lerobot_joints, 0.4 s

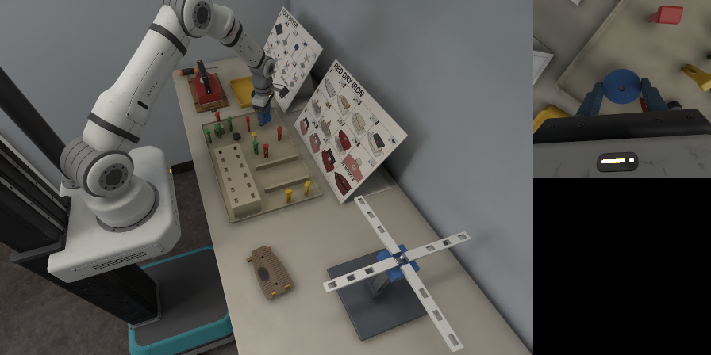R joints -36 54 87 0 39 75, 551 355 58, -1 0 -100, -63 -78 0, 57. Torso joints 569. Base. Camera 306 -519 811, 16 60 -78, 95 -31 -4
{"j1.pos": -35.8, "j2.pos": 53.7, "j3.pos": 87.3, "j4.pos": 0.2, "j5.pos": 39.2, "j6.pos": 74.6, "grip.pos": 51, "t1.pos": 569.2, "forward.pos": 0.0, "left.pos": 0.0, "turn_left.pos": 0.0}

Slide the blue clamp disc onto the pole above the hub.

{"j1.pos": -26.1, "j2.pos": 43.8, "j3.pos": 97.9, "j4.pos": 0.0, "j5.pos": 38.6, "j6.pos": 65.9, "grip.pos": 42, "t1.pos": 569.2, "forward.pos": -0.1, "left.pos": 0.0, "turn_left.pos": 0.0}
